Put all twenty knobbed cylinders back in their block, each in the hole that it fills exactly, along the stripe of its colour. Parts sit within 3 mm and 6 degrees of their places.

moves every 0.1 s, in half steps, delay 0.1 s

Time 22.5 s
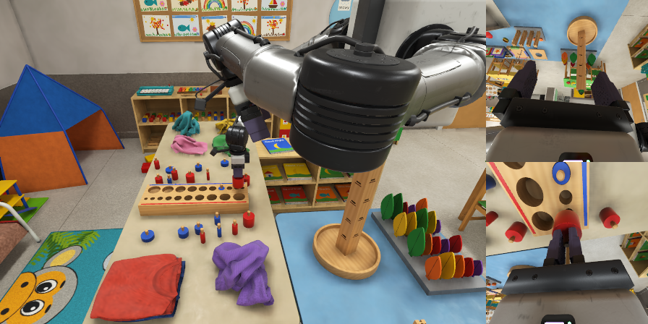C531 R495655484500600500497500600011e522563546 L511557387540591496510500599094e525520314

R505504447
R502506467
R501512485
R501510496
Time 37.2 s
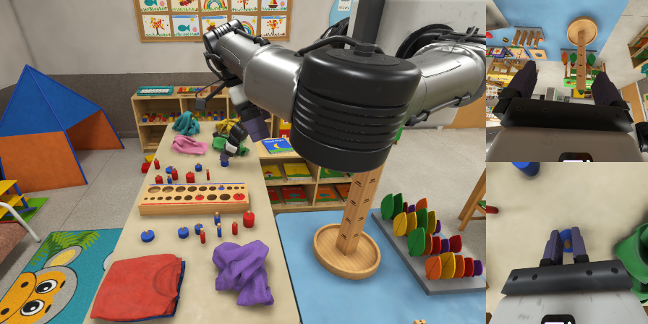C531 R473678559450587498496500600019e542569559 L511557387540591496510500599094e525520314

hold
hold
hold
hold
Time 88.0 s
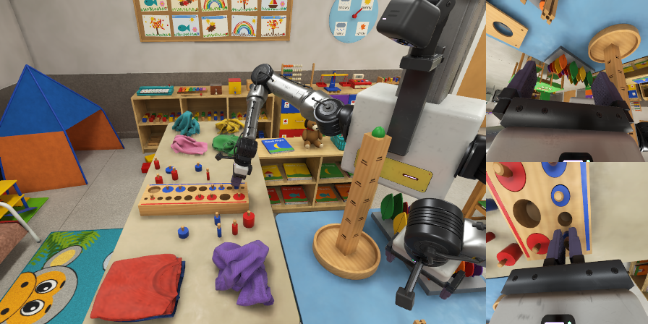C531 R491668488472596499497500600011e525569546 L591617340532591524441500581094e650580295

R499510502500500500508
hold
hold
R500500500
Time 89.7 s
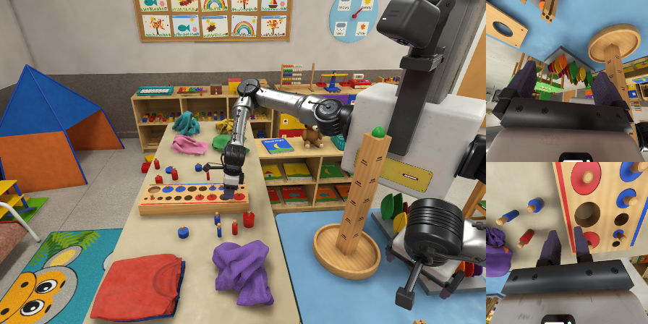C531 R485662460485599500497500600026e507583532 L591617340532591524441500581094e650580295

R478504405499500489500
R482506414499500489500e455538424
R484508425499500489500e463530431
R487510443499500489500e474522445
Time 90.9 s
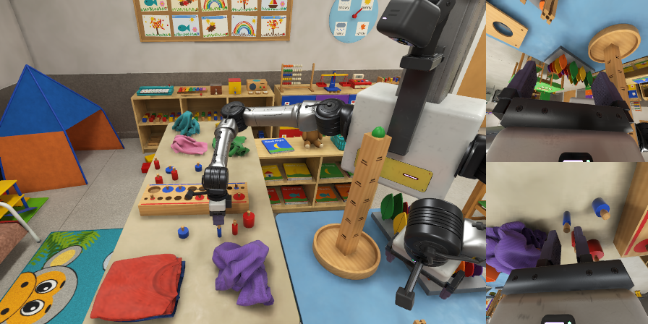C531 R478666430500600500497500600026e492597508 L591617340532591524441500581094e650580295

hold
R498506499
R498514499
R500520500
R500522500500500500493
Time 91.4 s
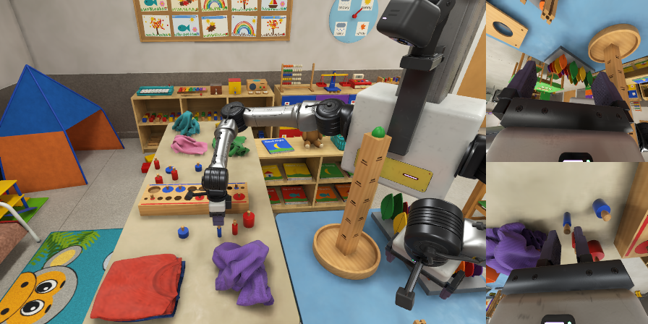C531 R478668430500600500497500600026e492598507 L591617340532591524441500581094e650580295

R498522499
R498522499
R500520500
R502516501
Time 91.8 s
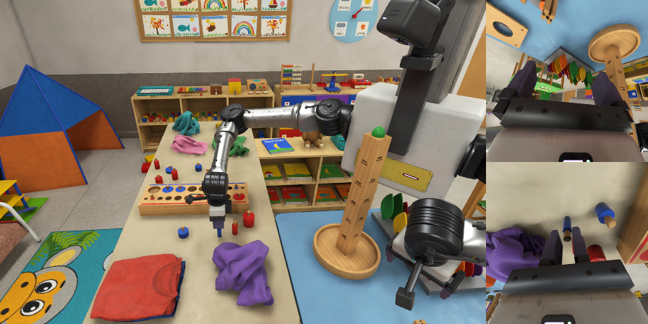C531 R478672430500600500497500600019e492600506 L591617340532591524441500581094e650579295

R500510500
hold
hold
R500498500500500500481
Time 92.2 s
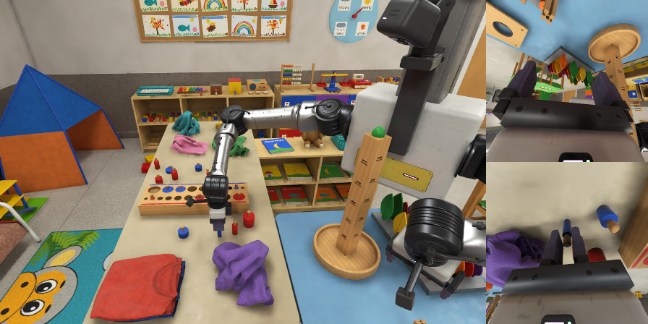C531 R478675430500600500497500600019e492601506 L591617340532591524441500581094e650580295

hold
hold
hold
hold
hold
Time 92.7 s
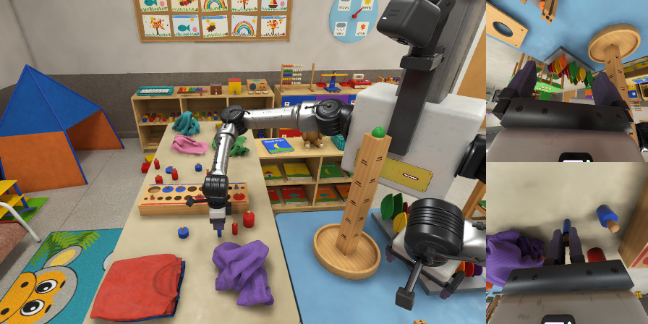C531 R478674430500600500497500600011e492600506 L591617340532591524441500581094e650580295

R500498500
R500488500
R501472503
R503454509
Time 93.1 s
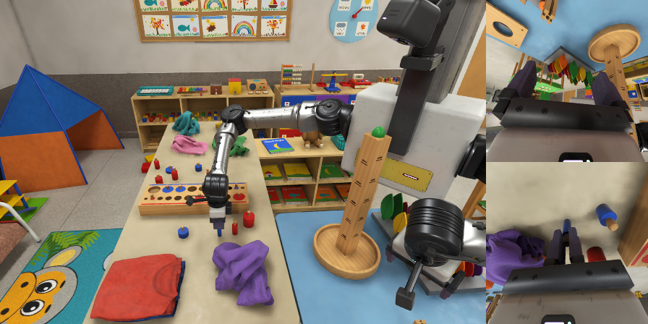C531 R478673430500600500497500600011e492600506 L591617340532591524441500581094e650580295

R508442521
R516436541
R523436560
R530446577
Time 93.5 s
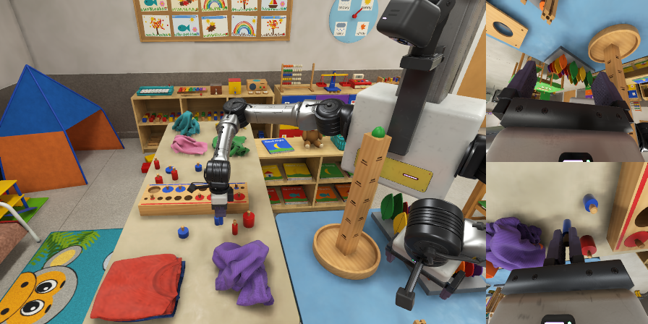C531 R480661436500600499497500600011e494595512 L591617340532591524441500581094e650580295

R532458588
R535470593
R536480596
R537492598e570452575
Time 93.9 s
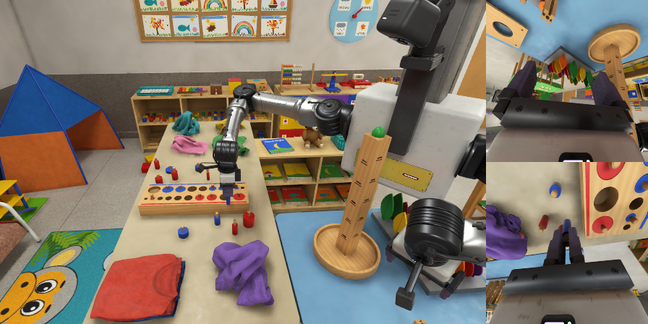C531 R487653454500600499497500600011e504585529 L591617340532591524441500581094e650580295

R539498599
R538502596
R535504593
R530508581
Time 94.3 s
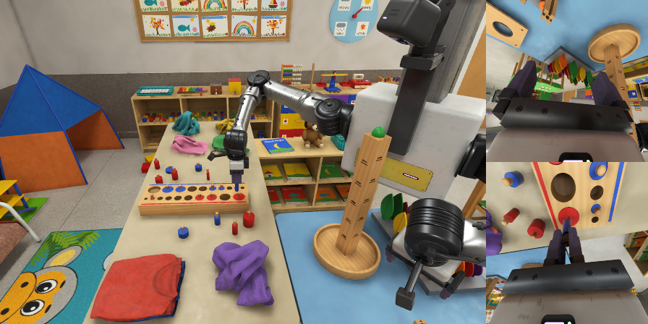C531 R495652474500600500497500600011e519574543 L591617340532591524441500581094e650579295

R526516569
R520524549
R511526531
R504522514
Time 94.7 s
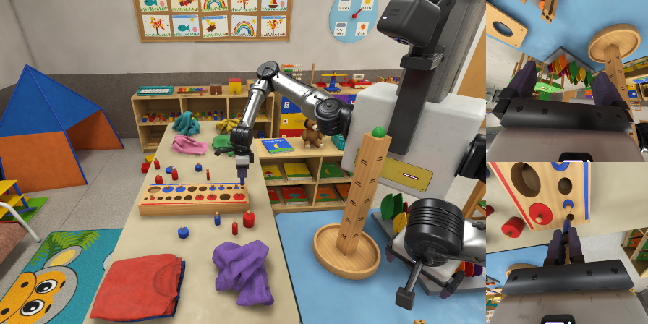C531 R500656487500600500497500600011e530567549 L591617340532591524441500581094e650579295

R501514504
R500508500
hold
hold
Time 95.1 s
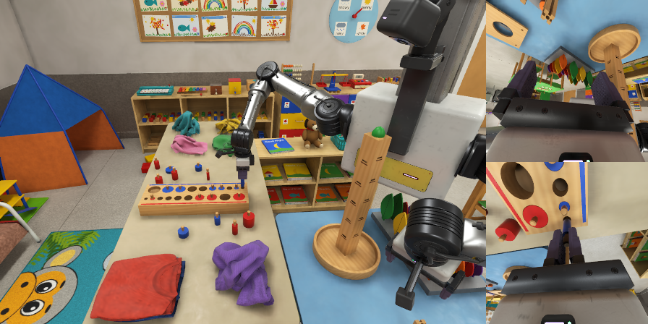C531 R500659488500600500497500600011e530567549 L591617340532591524441500581094e650579295

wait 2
R500504500
R500508500
R500512500
R500514500
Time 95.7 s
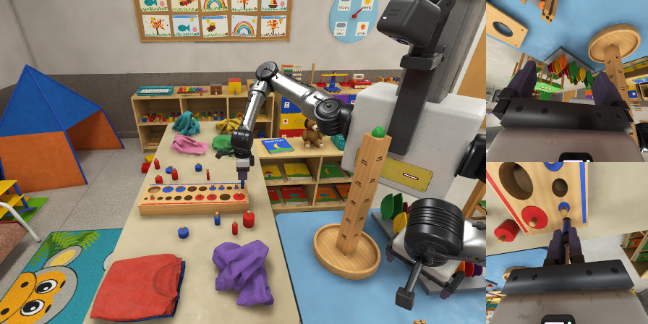C531 R500660488500600500497500600011e530567549 L591617340532591524441500581094e650579295

R500522500
R500526500
R500528500
R500524500
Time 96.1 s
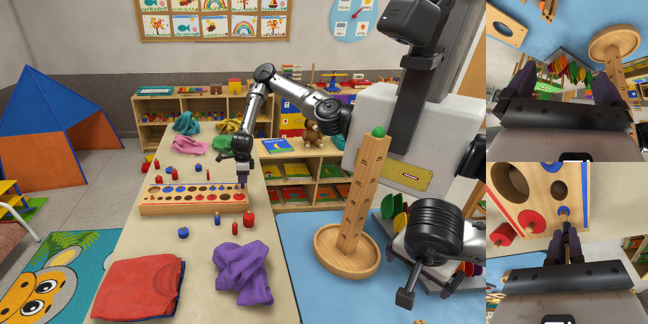C531 R500664488500600500497500600011e527568548 L591617340532591524441500581094e650579295

R500522500
R500520500
R500520500
R500518500500500500510
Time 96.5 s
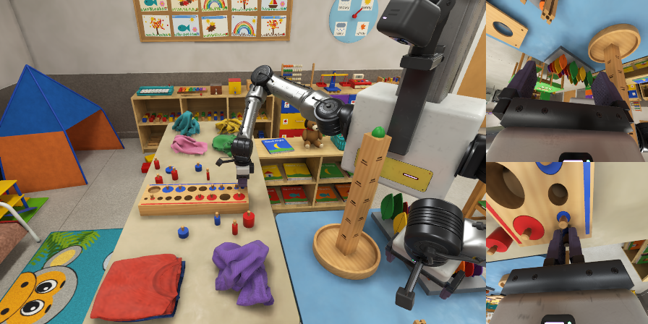C531 R500669488500600500497500600011e525570546 L591617340532591524441500581094e650579295

R500512500500500500509
hold
hold
R500498500500500500506
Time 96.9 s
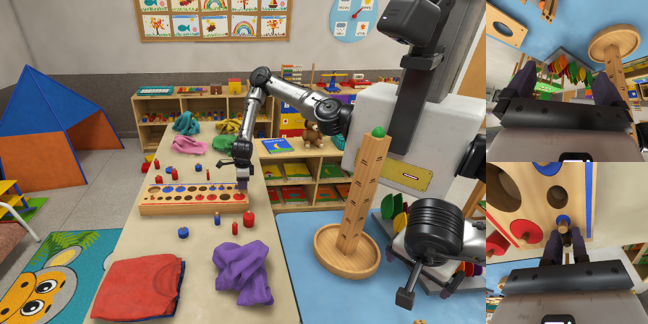C531 R500671488500600500497500600020e523571545 L591617340532591524441500581094e650579295

R500488500
R501474498e515496507
R502462488e515496507
R505458472e509504505
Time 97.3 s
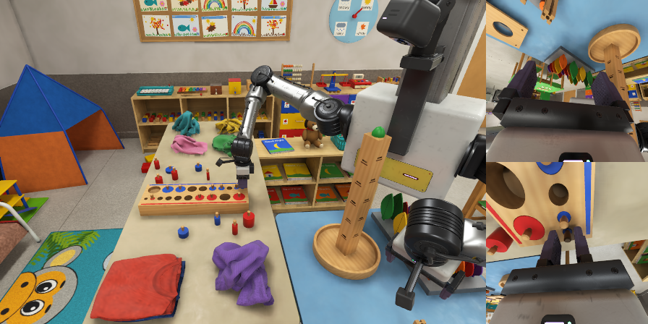C531 R500668488500600500497500600026e524570546 L591617340532591524441500581094e650580295

R507470446e482516490
R510484423
R513496409
R512500405
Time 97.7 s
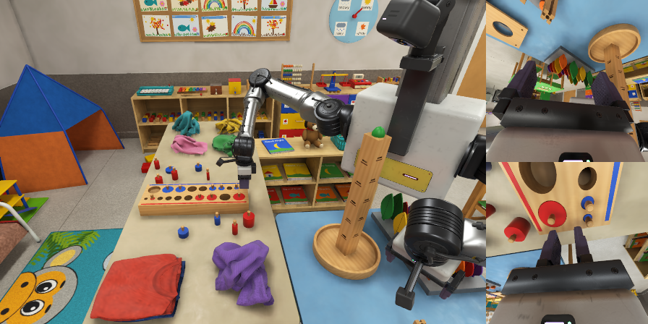C531 R502662476500600500497500600026e522573545 L591617340532591524441500581094e650580295

R514502406
R512504411
R511506421
R510506432
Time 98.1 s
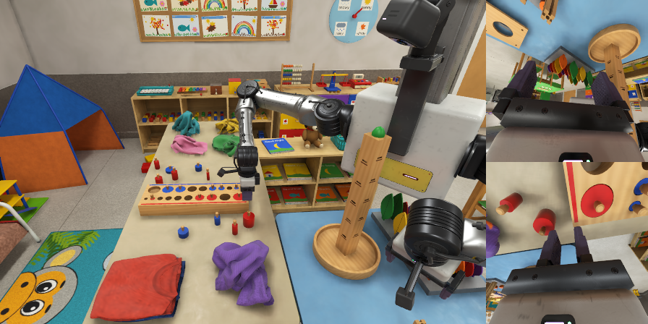C531 R504663457500600500497500600026e509583534 L591617340532591524441500581094e650580295

R508508448
R506508462
R503510478
R501510490
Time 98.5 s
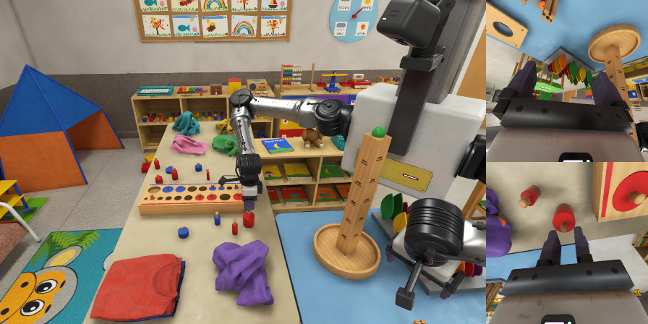C531 R506664447500600500497500600026e501589524 L591617340532591524441500581094e650580295

hold
hold
hold
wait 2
R500508500
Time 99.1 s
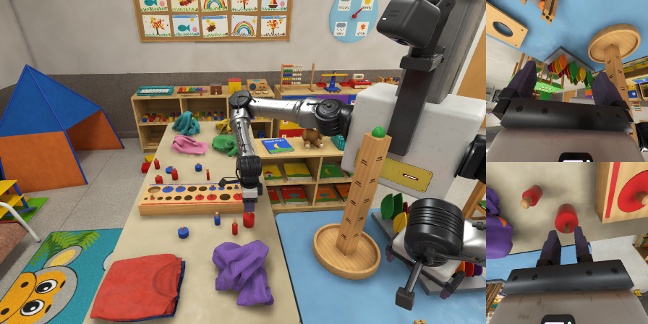C531 R506665446500600500497500600026e500590523 L591617340532591524441500581094e650580295

R500514500
R500520500
R499520497500500500493
R499522497
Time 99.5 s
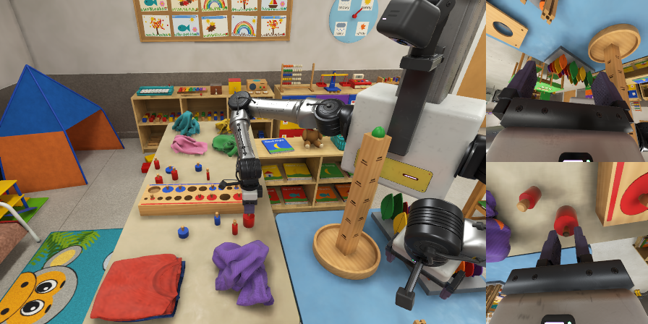C531 R506668446500600500497500600026e500591522 L591617340532591524441500581094e650580295

R500522500
R499520502
R500516500
R500510500
